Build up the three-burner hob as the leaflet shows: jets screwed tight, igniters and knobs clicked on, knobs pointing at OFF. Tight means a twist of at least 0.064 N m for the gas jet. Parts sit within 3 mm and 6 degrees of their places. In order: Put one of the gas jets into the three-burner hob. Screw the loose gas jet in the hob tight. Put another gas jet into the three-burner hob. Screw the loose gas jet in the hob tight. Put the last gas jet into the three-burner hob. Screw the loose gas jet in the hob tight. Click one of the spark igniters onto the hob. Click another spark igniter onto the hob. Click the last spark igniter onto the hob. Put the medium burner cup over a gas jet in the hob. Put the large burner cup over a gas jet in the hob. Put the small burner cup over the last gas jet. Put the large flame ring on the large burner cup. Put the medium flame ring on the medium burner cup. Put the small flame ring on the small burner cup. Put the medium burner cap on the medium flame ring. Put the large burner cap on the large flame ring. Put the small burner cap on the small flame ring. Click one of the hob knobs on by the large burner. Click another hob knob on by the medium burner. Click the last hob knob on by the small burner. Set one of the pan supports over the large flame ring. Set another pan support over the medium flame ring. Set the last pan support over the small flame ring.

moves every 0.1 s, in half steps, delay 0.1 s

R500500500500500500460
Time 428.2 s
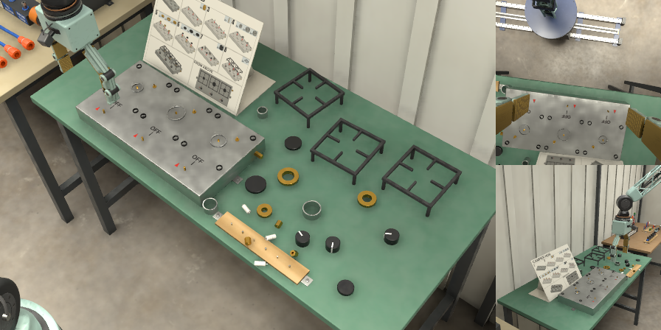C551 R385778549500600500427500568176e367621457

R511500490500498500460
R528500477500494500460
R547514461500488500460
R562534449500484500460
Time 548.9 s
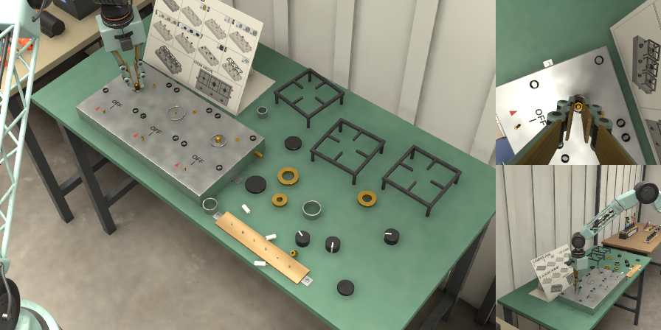C551 R397835613500600500596500529014e379678522

hold
R500500500502502501513
hold
hold
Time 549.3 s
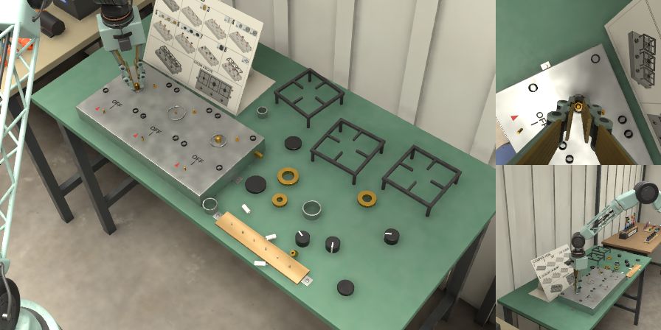C551 R397835613500600500597500525014e379677522

R500500500
hold
hold
R500494500
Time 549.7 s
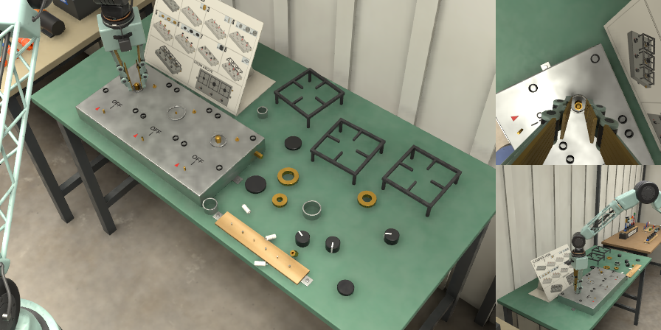C551 R397835613500600500597500524028e379677522

R501470498
R504442493
R519424477499496502500
R537426459495490504500
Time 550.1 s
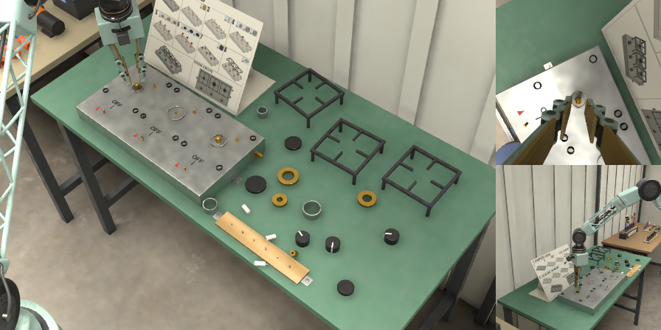C551 R397827611500600501597500525028e379673519

R556452438494480510500
R568484424492472514500
R576506415490468517500
R576512415491468518500
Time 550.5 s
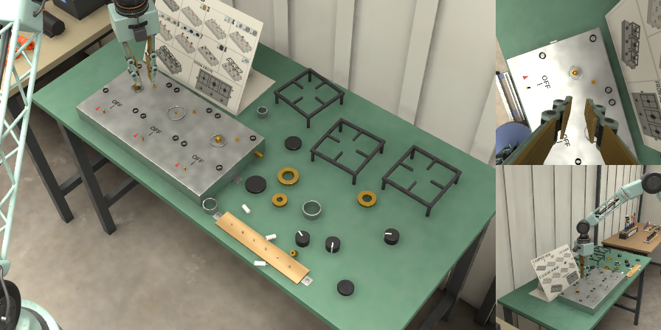C551 R410819598493600497591508540028e387665510

R576516415491468518500
R574516414492468516500
R573516416494468517500
R575516417496468518500
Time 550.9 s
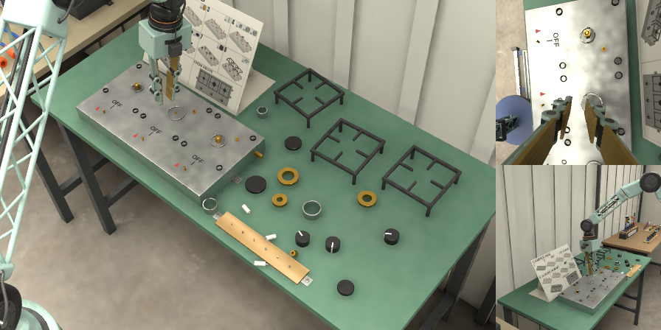C551 R425821580482598490578520560028e402664505

R575516417496468518500
R573514416496468518500
R572514417496468518500
R573516418497470520500
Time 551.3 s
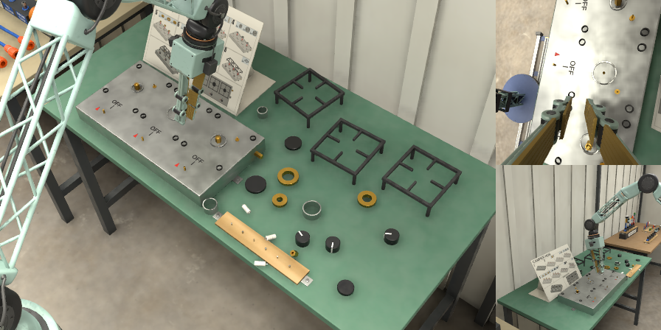C551 R441824562471594484557530576028e417667499

R573516416497470520500
R573514416499470521500
R572516417501470522500
R575516417501470522500
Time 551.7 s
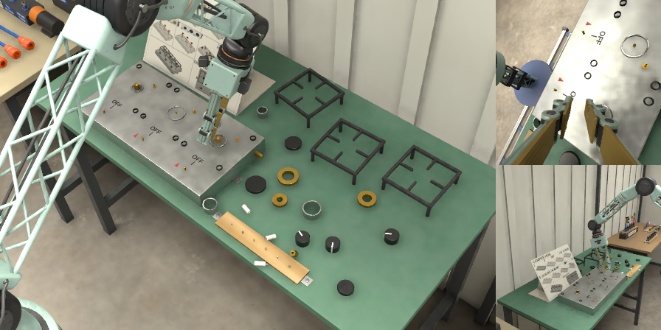C551 R457827544461589477534537587028e433673494

R575514417502472520500
R572516417504472521500
R572514417503472523500
R572516417503472523500
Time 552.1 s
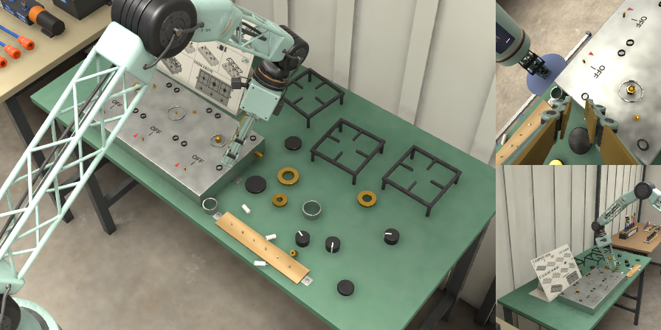C551 R473830526452583472508536593028e449681488

R573516418504472524500
R572514417507474523500
R573516416507474523500
R573514416506474525500
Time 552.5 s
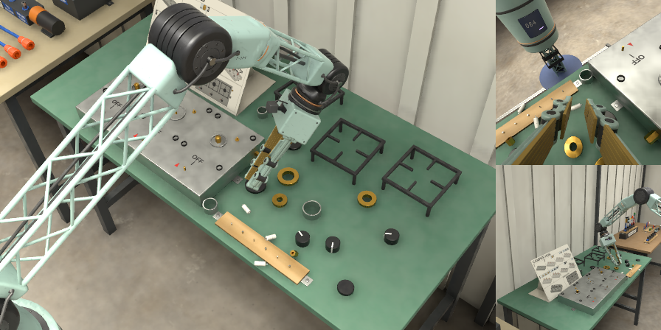C551 R489833509444575466484530594028e464692481

R572516417506476525500
R572516417508476526500
R572514417509476527500
R573518418509476527500
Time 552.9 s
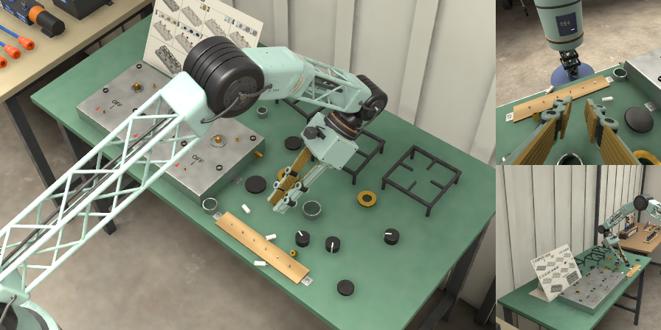C551 R504836491436566462463517591028e478706473

R569518418509478527500
R561518420509480524500
R531522434504484517500
R500526453502490508500
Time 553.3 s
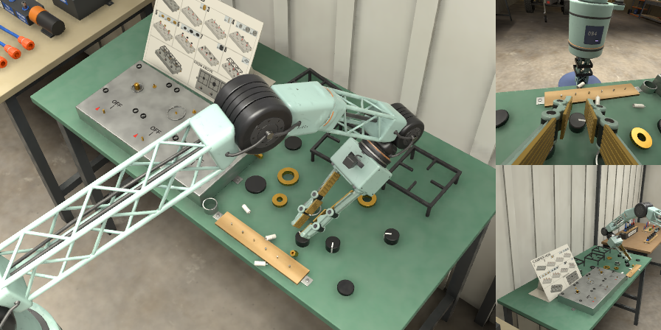C551 R519839474430557458449501586028e491723464

R490518478
hold
hold
hold
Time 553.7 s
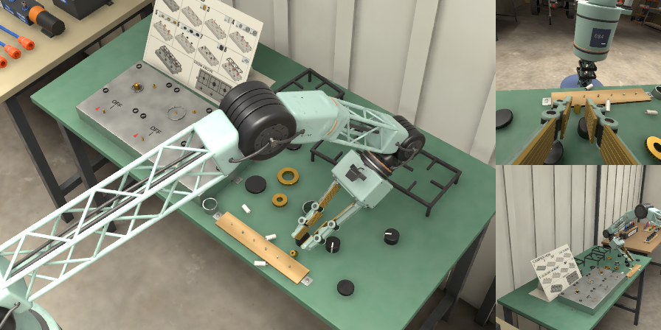C551 R517842469430556456447499585028e493726462

hold
hold
R500502500
hold
hold
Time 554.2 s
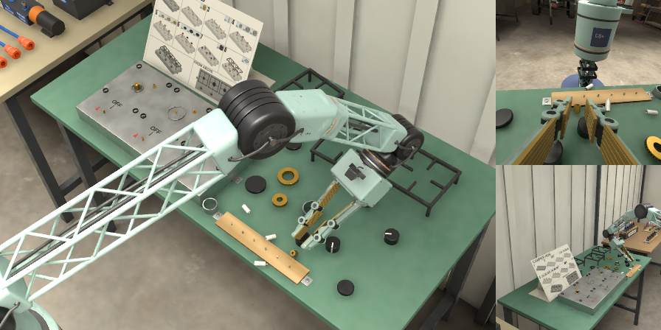C551 R517842469430556456446500584028e492725462

hold
R490510494
R480520487498500499500
R476522485
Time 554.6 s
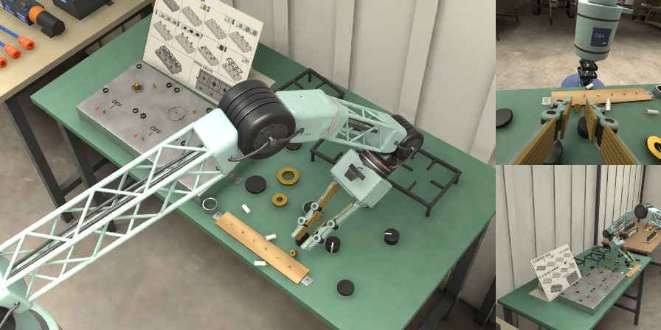C551 R517843469430556456446500584028e492725462

R480516487
R481514489
R485512491
R491508495
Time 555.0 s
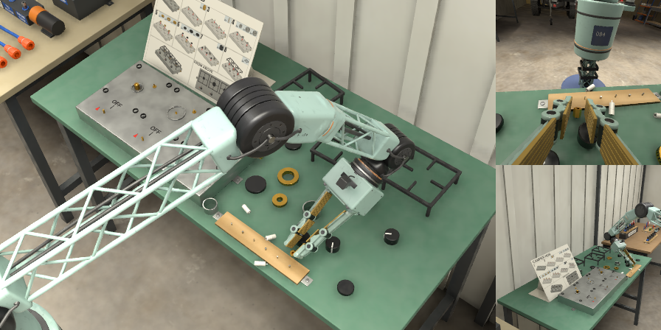C551 R512847466430556455446501584028e492723462

hold
hold
R500500500500500500472
hold
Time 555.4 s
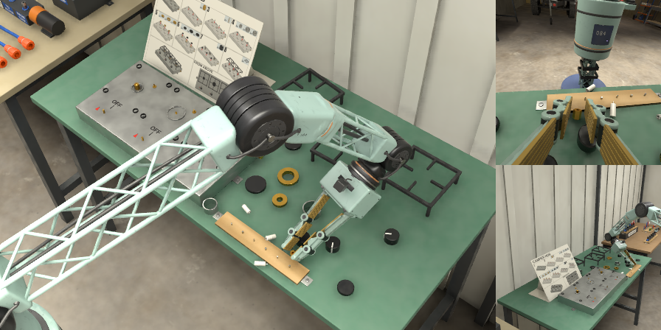C551 R511848465430556455446501584028e492723462

hold
hold
hold
hold
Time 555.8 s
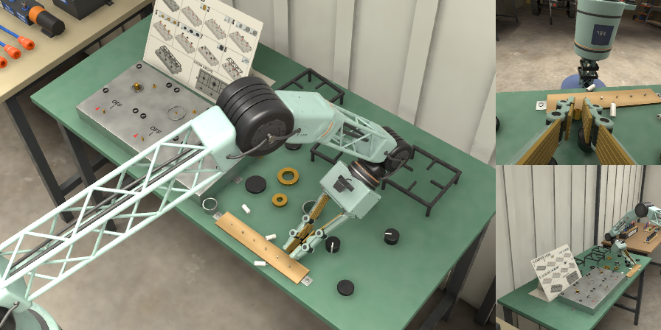C551 R511848465430556455446501584015e492723462

hold
hold
R519484511
R538468526
R547456543499500497500
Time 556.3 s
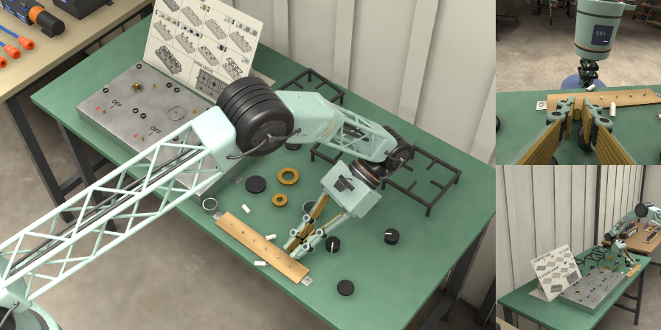C551 R512847466430556455446501584015e492723462

R538454554500500496500
R495466565502504485500
R451482573505508473500
R428486576508508467500
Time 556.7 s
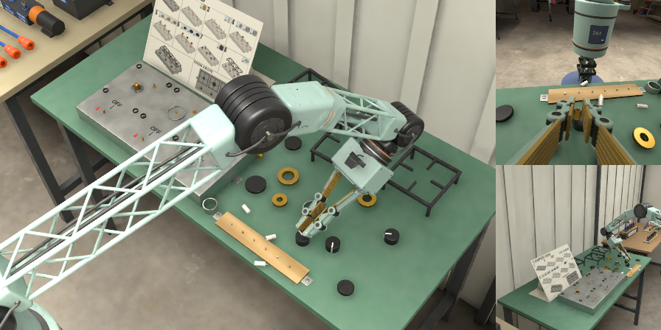C551 R518839477433560457448503585015e489722465

R428486576512508465500
R428486575512512465500
R428486575514514466500
R430486577514514469500
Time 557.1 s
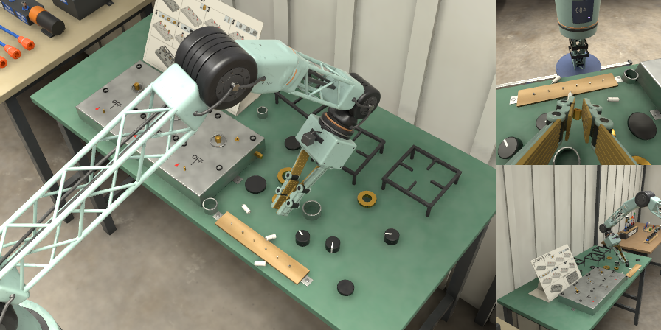C551 R502837493447576463454511588015e473696472

R428486575514514469500
R428486575514514469500
R428484575514514469500
R428486575515514472500
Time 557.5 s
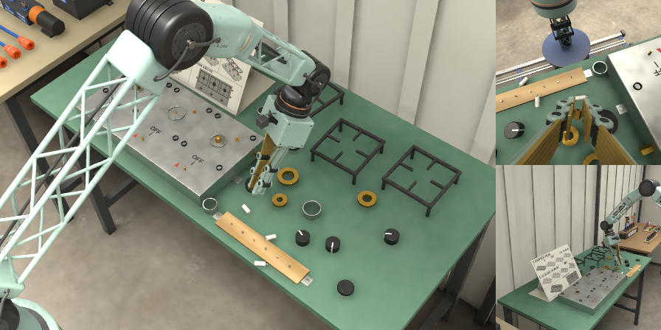C551 R487834509463589474465513593015e454675476

R428486575515512472500
R429486574517514473500
R429486574517514473500
R431492570517514473500
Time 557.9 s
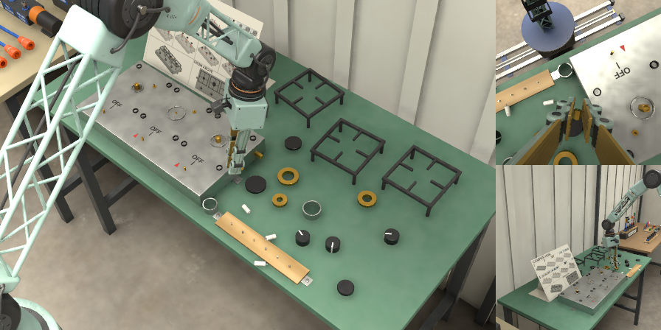C551 R471832525482597486477510597015e435660479

R436500566516512477500
R457518544511508486500
R480532521
R497532505
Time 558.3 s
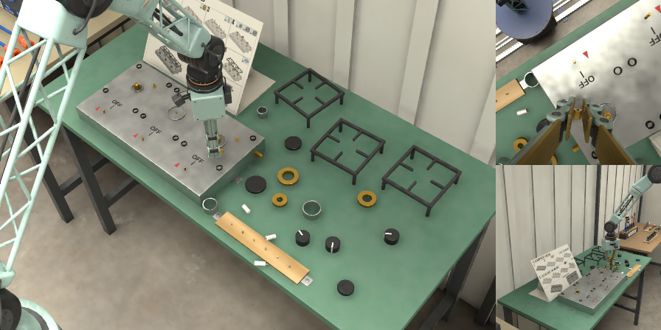C551 R458832538499600496487504599015e419653483

R500520500
hold
hold
hold
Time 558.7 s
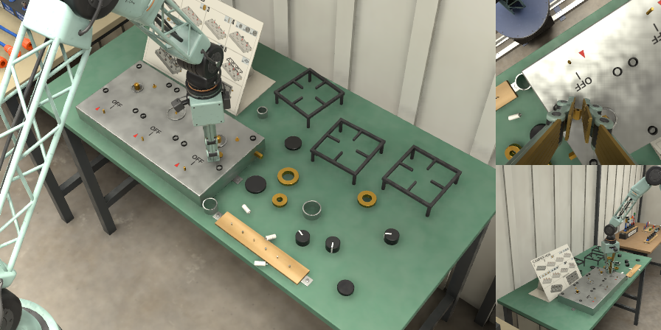C551 R457837538498600497487503599015e420656485

hold
R500502500500500500520
hold
hold
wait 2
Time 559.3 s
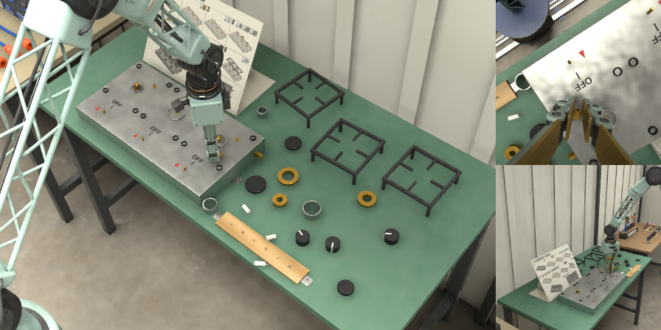C551 R457837538498600497487503599015e420656486

hold
hold
hold
R500496500500500500491
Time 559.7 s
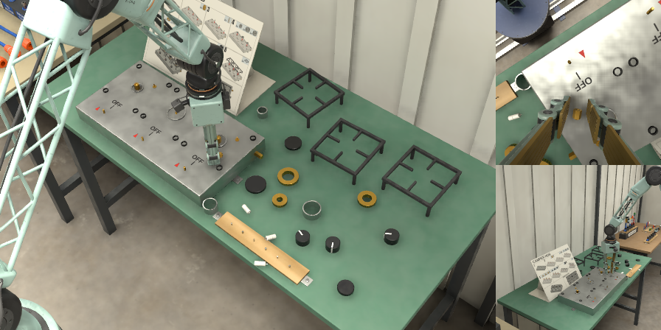C551 R457837538498600497487503599035e420656485

R504480500500498500500
R507466500500494500500
R509472501501482503500
R509488501501468506500
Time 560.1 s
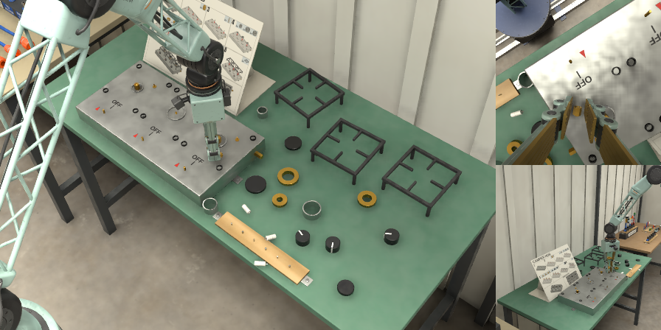C551 R458833538498600497485503599026e420654484

R511498502501462506500
R511498502503462507500
R512498503503462507500
R513500501503462507500
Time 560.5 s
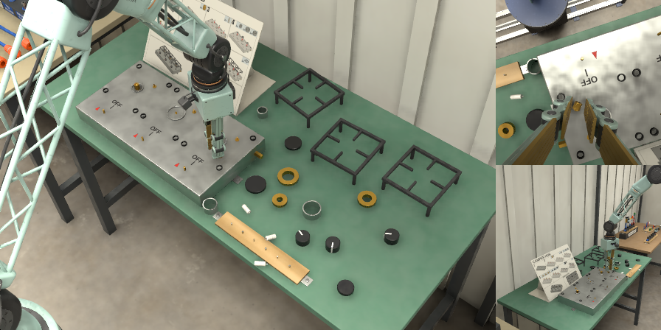C551 R460831539495600498460500592026e422654482

R513498501504464505500
R513500501504464505500
R511504502504468505500
R509508501504468505500
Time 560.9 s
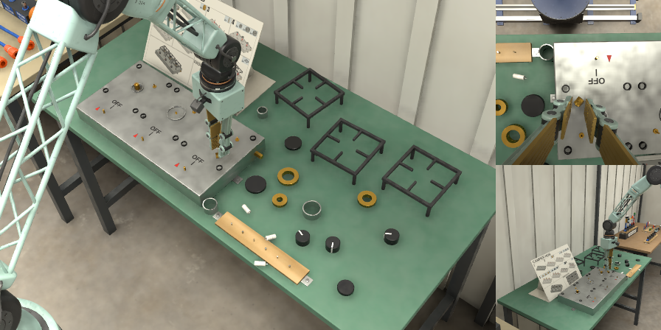C551 R463831539491600498436496577026e425655482

R504504500506450501500
R502502501509430501500
R500500500509422501500
R503500499509420501500
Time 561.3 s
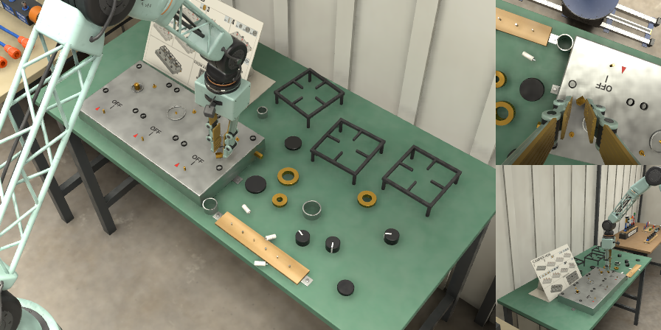C551 R464832539489599499413491548026e427657482

R500500500507420500500
R500500500507420500500
R500500500509420501500
R500500500509418501500
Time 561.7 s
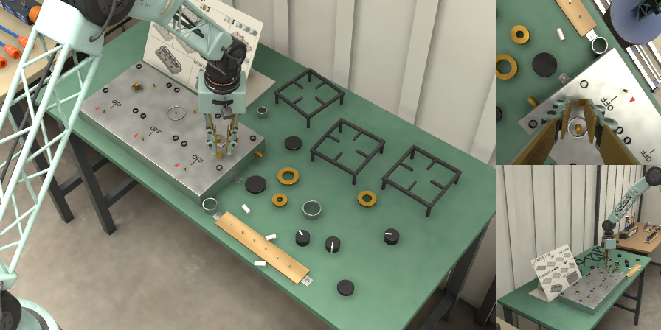C551 R464832539490599498401490489026e427657482

R500498500509420501500
R500500500509420501500
R500500500509420501500
R500500500509420501500
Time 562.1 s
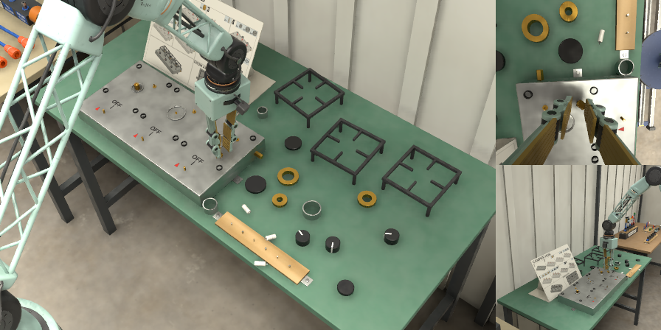C551 R464832539490599499425491434026e427656482

R500500500507420500500
R500500500507420500500
R500500500508420502500
R500500500508426502500
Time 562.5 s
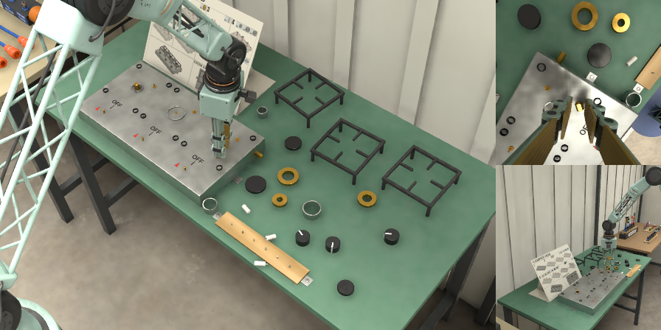C551 R464832539490599499477496403026e427656482

R500502500504454500500
R500500500
R500500500500498500500
hold
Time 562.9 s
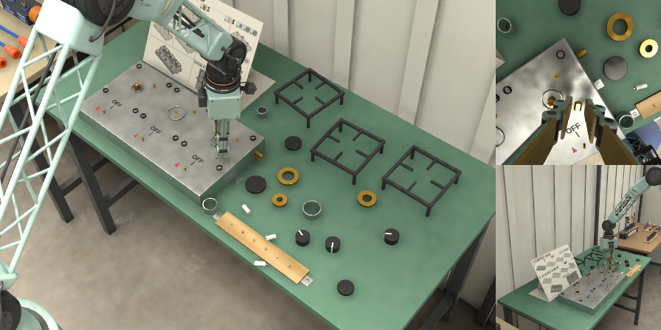C551 R464832539490599498513500401026e427657482

R500500500
R500502500
R500510500500502500500
R503520499
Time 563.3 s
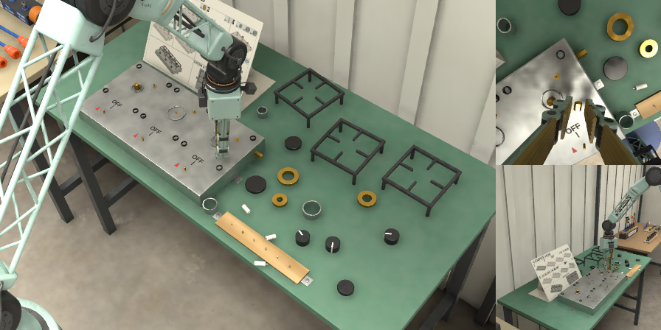C551 R464832539489599498512500401026e427657482

R503524499500502500500
R500518500
R498510499
R500504500
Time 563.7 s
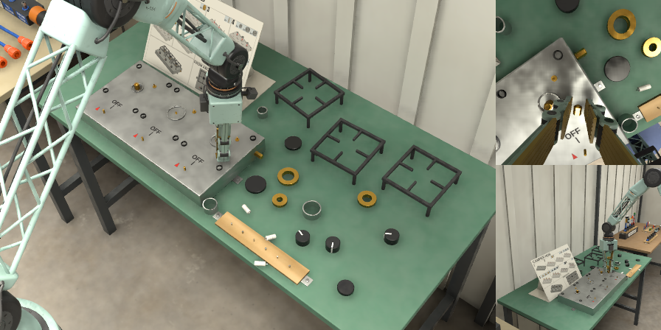C551 R465837539489599498511500401026e428659484

hold
R500500500500500500474
R500500500
hold
hold
